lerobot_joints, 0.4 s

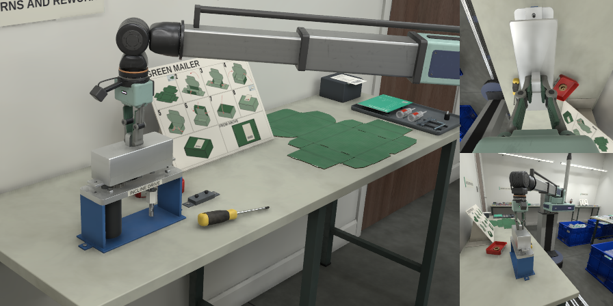R joints 43 92 230 230 0 -92 137, 719 -630 1005, 0 0 -100, 0 -100 0, 13. Torso joints 704. Camera 1678 520 1581, -69 -62 -38, -68 73 5
{"j1.pos": 43.3, "j2.pos": 92.5, "j3.pos": 229.7, "j4.pos": 229.7, "j5.pos": 0.0, "j6.pos": -92.5, "j7.pos": 136.7, "grip.pos": 14, "t1.pos": 704.1}

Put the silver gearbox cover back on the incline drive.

{"j1.pos": 43.3, "j2.pos": 91.4, "j3.pos": 229.4, "j4.pos": 229.4, "j5.pos": 0.0, "j6.pos": -91.3, "j7.pos": 136.7, "grip.pos": 0, "t1.pos": 704.2}
